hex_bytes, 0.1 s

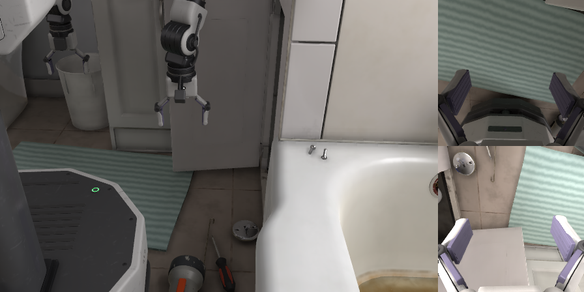R -84 530 937, 0 100 0, -100 0 -8, 96. L -468 536 1267, 0 100 0, 100 0 8, 96. Camera 896, 1 54 84, 100 -1 0

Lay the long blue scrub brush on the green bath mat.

7FB7FC7FF8008018020007FF8017FC7FF800801000
